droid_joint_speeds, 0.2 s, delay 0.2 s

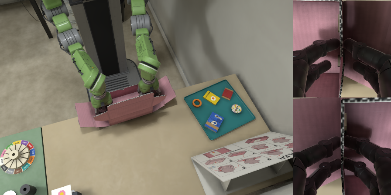R joints -12 -9 64 51 132 130 54, 519 -103 811, 5 0 -100, -3 100 0, 0, tips 18 -7 146, 18 8 146, -18 7 145, -18 -7 146. L joints -10 -8 66 52 126 140 48, 512 122 831, 0 0 -100, -3 100 0, 3, tips 19 8 146, 18 -11 146, -18 -24 147, -18 24 146. Torso joints 658. Base. Camera 1039 -62 1826, -46 15 -88, 30 95 1

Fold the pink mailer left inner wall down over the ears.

[0.00, 0.04, -0.13, 0.08, 0.01, -0.03, 0.02, 1.00, 0.000, 0.021, -0.014, 0.000, -0.010, -0.009, 0.000, -0.023, -0.015, 0.000, 0.018, -0.013, 0.48, -0.17, 0.58, -0.27, 0.03, 0.32, -0.62, 0.78, 0.000, 0.000, 0.000, 0.000, 0.000, 0.000, 0.000, 0.014, 0.000, 0.000, -0.016, 0.000, 0.022, 0.000, 0.000, 0.00]
